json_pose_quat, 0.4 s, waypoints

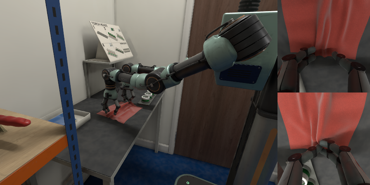R 641 -101 791, 1 0 -100, 100 0 1, 0, tips 0 -13 143, 12 -2 143, -12 -4 144. L 643 93 788, 1 0 -100, -100 1 -1, 40, tips 0 29 146, 12 -28 146, -12 -28 146. Base. Camera 131 757 1216, 42 -84 -34, -89 -45 3
{"right": {"position": [0.641, -0.101, 0.791], "rotation": [0.005, 0.706, 0.708, 0.002], "gripper": 0.000, "thumb": [0.000, -0.013, 0.143], "index": [0.012, -0.002, 0.143], "middle": [-0.012, -0.004, 0.144]}, "left": {"position": [0.643, 0.093, 0.788], "rotation": [0.004, -0.705, 0.709, -0.002], "gripper": 0.040, "thumb": [0.000, 0.029, 0.146], "index": [0.012, -0.028, 0.146], "middle": [-0.012, -0.028, 0.146]}, "base": [0.000, 0.000, 0.000]}

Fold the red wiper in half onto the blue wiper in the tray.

{"right": {"position": [0.640, -0.101, 0.799], "thumb": [0.000, 0.010, 0.131], "index": [0.012, -0.018, 0.134], "middle": [-0.012, -0.022, 0.133]}, "left": {"position": [0.643, 0.093, 0.800], "rotation": [0.004, -0.705, 0.709, -0.001], "thumb": [0.000, 0.030, 0.146]}}
